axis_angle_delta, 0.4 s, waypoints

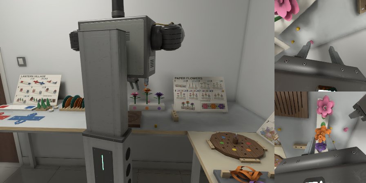R 479 -27 230, 0 0 -100, 84 55 0, 34. L 593 107 153, 29 -17 -94, 50 87 0, 62. Base. Camera -741 -369 474, 92 32 -24, 32 -95 -1

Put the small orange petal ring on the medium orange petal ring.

right position: 1.3 -0.4 -1.4; rotation: -0.75 0.66 -0.03 0.5; gripper: 3.2
left position: 0.0 0.0 0.0
base: 0.0 0.0 0.0
